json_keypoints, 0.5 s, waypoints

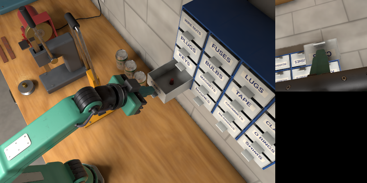R 325 0 506, 82 0 -57, 0 100 0, 0. Camera 88 -299 1146, 28 43 -86, 83 -56 -1
{"arm": {"points": [226.2, 0.2, 573.4, 325.2, -9.7, 505.5, 325.1, 10.3, 505.5]}}

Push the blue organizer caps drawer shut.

{"arm": {"points": [268.2, 0.6, 573.5, 367.1, -9.5, 505.6, 367.1, 10.5, 505.6]}}
